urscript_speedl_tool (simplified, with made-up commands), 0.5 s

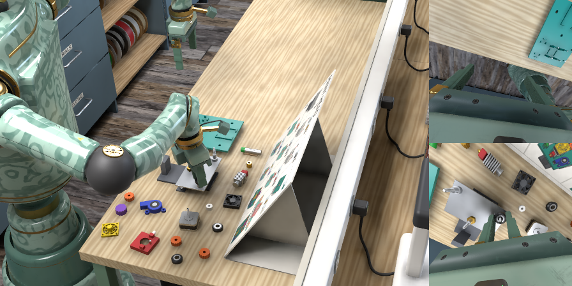R -100 998 1151, 11 99 5, 42 0 -91, 23. L -139 904 1590, 1 100 0, -29 0 -96, 110. Base. Camera 1055, -4 61 79, 100 6 0

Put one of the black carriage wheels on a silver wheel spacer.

right: speedl(in_tool([-0.001, 0.000, 0.008, 0.00, 0.00, 0.00]), a=5)
right: rq_move(210)
left: speedl(in_tool([0.000, 0.000, 0.000, 0.00, 0.00, 0.00]), a=5)
left: rq_move(0)
set_base([0.000, 0.000, 0.000])
